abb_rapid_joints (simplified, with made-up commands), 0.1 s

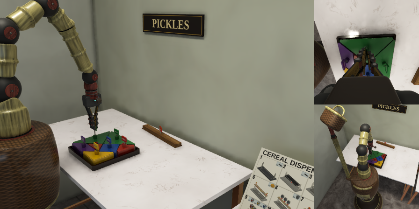R joints 4 8 43 104 1 24 -78, 480 -30 133, 1 0 -100, 96 -28 1, 5. Torso joints 332. Base. Camera -617 -1189 757, 79 53 -31, 56 -83 -1
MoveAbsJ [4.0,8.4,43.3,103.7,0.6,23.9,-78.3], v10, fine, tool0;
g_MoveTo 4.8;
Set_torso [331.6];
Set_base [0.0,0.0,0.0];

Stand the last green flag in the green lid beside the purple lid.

MoveAbsJ [4.0,8.9,43.6,103.5,0.6,23.2,-78.2], v40, fine, tool0;
g_MoveTo 0.0;
Set_base [0.0,0.2,0.0];
